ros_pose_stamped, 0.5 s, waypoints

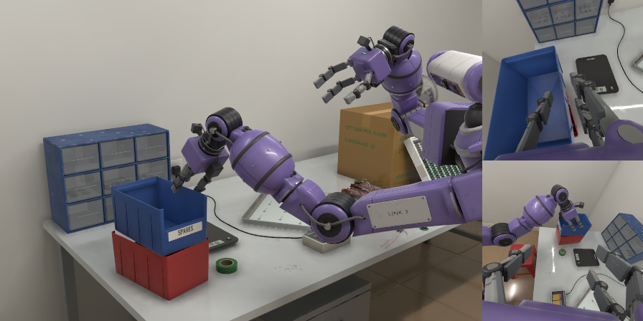R 428 -250 486, 71 41 -58, 52 -85 4, 113. L 820 -127 258, 50 -41 -76, -64 -77 -1, 42. Camera 508 1139 687, 12 -96 -27, -99 -12 0
right_pose: {position: {x: 0.4284, y: -0.2502, z: 0.4863}, orientation: {x: -0.852, y: -0.251, z: -0.447, w: 0.108}}
right_gripper: {position: 0.1134}
left_pose: {position: {x: 0.8200, y: -0.1266, z: 0.2576}, orientation: {x: 0.882, y: -0.323, z: 0.326, w: 0.111}}
left_gripper: {position: 0.0420}

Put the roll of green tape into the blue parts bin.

right_pose: {position: {x: 0.5215, y: -0.2826, z: 0.3199}, orientation: {x: -0.878, y: -0.233, z: -0.410, w: 0.079}}
right_gripper: {position: 0.0838}
left_pose: {position: {x: 0.7191, y: 0.0045, z: 0.3389}, orientation: {x: 0.815, y: -0.437, z: 0.365, w: 0.102}}
